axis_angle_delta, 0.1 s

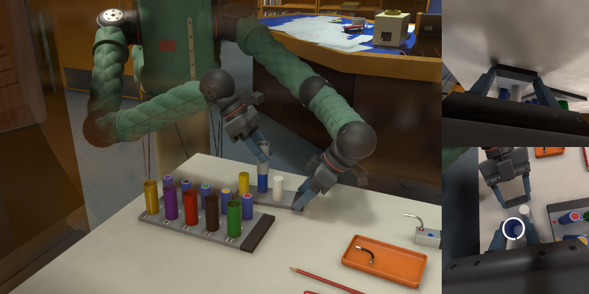R 947 163 119, 33 51 -79, 84 -54 0, 31. L 1003 242 19, -25 -51 -82, 89 -45 0, 74. Camera 1929 -80 610, -90 12 -42, 15 99 -3

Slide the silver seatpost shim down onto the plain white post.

right position: 1.0 0.6 2.4; gripper: 0.0
left position: 0.0 0.0 0.0; rotation: -0.25 0.76 0.59 0.1; gripper: 6.5
